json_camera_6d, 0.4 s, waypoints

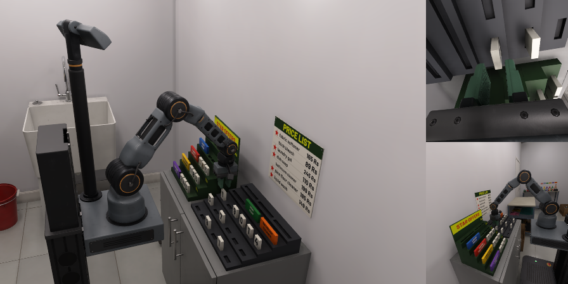R 51 189 1637, -5 90 43, -93 11 -34, 25. Base. Camera 978, 4 -91 -42
{"arm": {"position": [0.051, 0.189, 1.637], "rotation": [0.354, 0.415, -0.838, -0.934, 0.111, -0.340], "gripper": 0.025}, "base": [0.000, 0.000, 0.000]}

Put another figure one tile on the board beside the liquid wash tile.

{"arm": {"position": [0.050, 0.224, 1.653], "rotation": [0.355, 0.412, -0.839, -0.934, 0.113, -0.339], "gripper": 0.025}, "base": [0.000, 0.000, 0.001]}
